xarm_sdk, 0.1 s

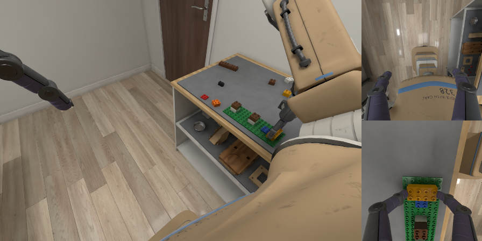R 142 -573 42, 0 0 -100, -1 100 0, 56, tips 0 -36 146, 0 37 146. L 279 51 399, 0 0 -100, 0 -100 0, 126, tips 0 75 146, 0 -74 147. Base. Head -38 48. Camera 87 -51 512, 53 -41 -74, -62 -79 0
right.set_servo_cartesian([141.9, -572.7, 42.1, 179.8, -0.2, -179.5])
right.set_gripper_position(379)
right.move_thumb(0.0, -36.0, 145.5)
right.move_index(0.0, 36.8, 146.2)
left.set_servo_cartesian([278.8, 51.1, 399.1, -179.9, 0.1, 0.0])
left.set_gripper_position(850)
left.move_thumb(0.0, 74.6, 146.0)
left.move_index(0.0, -74.1, 146.5)
base.move(0.0, 0.0, 0.0)
head.move(-38.0, 47.9)

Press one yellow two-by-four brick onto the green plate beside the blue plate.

right.set_servo_cartesian([142.0, -572.9, 39.5, 179.8, -0.2, -179.5])
right.set_gripper_position(280)
right.move_thumb(0.0, 1.3, 131.8)
right.move_index(0.0, -15.4, 122.3)
left.set_servo_cartesian([278.6, 51.2, 399.1, -179.9, 0.1, 0.0])
base.move(-0.2, 0.2, 0.0)
